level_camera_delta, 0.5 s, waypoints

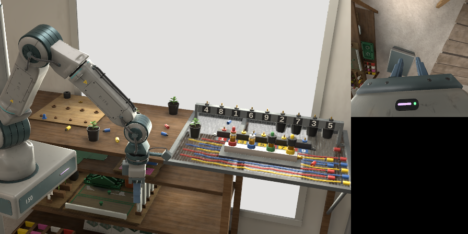R -94 792 1207, -1 100 0, 3 0 -100, 34. Base. Camera 962, 1 40 92, 100 -3 0

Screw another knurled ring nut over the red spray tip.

R499498503500499500500 B403489634
